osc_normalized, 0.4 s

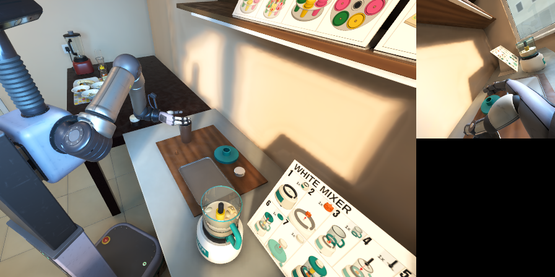R 516 -196 192, 83 -52 -22, -54 -84 -1, 69, tips 13 -1 105, 20 79 106, 5 83 105, -8 34 56. Base. Camera -191 -677 726, 70 35 -62, 44 -90 -1

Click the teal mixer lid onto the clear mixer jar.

[0.021, -0.154, -0.060, 0.275, -0.117, -0.284, -0.36, 0.001, 0.005, 0.000, 0.000, -0.005, 0.000, 0.000, -0.015, 0.000, 0.000, 0.000, 0.000, 0.000, 0.000, 0.000]
